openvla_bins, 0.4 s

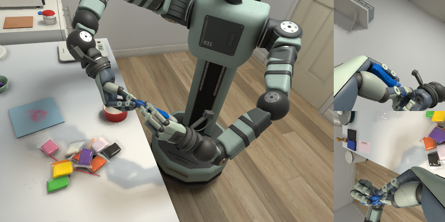R -84 -19 553, 92 34 -20, -25 89 38, 0, tips 10 32 105, 20 38 104, 6 44 107, -8 36 47. L -48 -10 541, -74 -66 14, 27 -11 96, 9, tips 12 -25 105, 20 -42 104, 6 -50 107, -8 -36 47. Camera 623, 11 -70 -70

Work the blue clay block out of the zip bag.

126 127 128 128 128 128 0 128 128 128 128 128 128 128 128 128 128 128 128 130 129 128 128 128 128 0 128 127 128 128 129 128 128 128 128 128 128 128
